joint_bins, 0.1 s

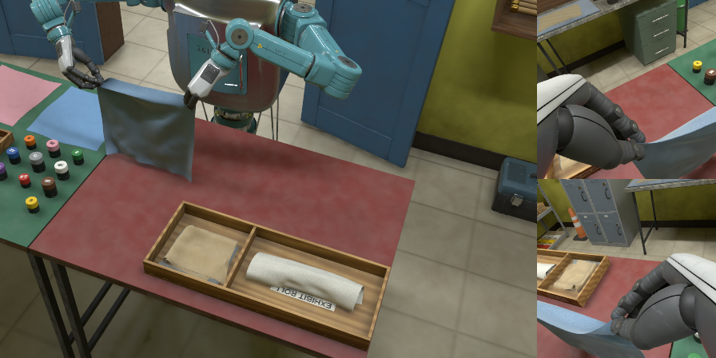R joints 94 70 -66 111 110 -57 55, 506 -191 1047, -22 76 -61, 97 11 -22, 0, tips 15 44 123, 21 54 125, 4 54 125. L joints 105 41 -67 114 81 -82 79, 506 79 1060, -15 -41 -90, -99 6 13, 0, tips 15 -39 125, 23 -50 126, 5 -49 126. Torso joints 212. Base. Camera 1621 640 2025, -68 -20 -70, -34 94 6

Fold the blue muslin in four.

128 130 129 131 131 125 130 0 128 128 128 128 128 128 128 128 128 130 128 129 131 131 126 132 0 128 128 128 128 128 128 128 128 128 128 128 128 128
